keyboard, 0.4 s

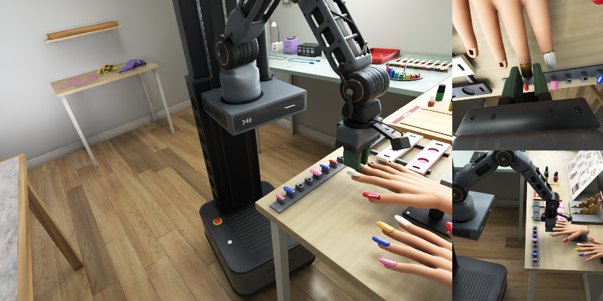R 258 401 543, 0 100 0, -82 0 -57, 20. Base. Camera 1271, -8 51 85, 99 15 0

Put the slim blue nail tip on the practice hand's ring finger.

> a32 r16 w31
